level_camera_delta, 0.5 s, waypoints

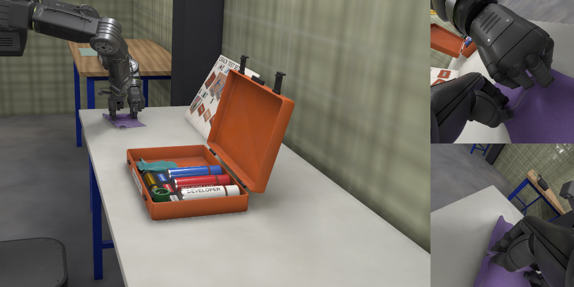R -381 588 1998, -1 100 2, -35 -2 94, 0, tips 12 26 105, 20 36 104, 5 39 105, -8 35 48, -18 35 43. L -305 588 2026, 1 100 -2, -35 2 94, 0, tips 13 -27 105, 20 -39 105, 5 -39 106, -8 -34 48, -18 -34 44. Base. Camera 607, 2 32 95, 100 -5 0

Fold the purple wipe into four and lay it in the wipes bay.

R499481499t503525490i496491495m498488493r499501499l500500500 L499480500500500500500t502474490i495511495m498512492r499499499l500499499 B500500500
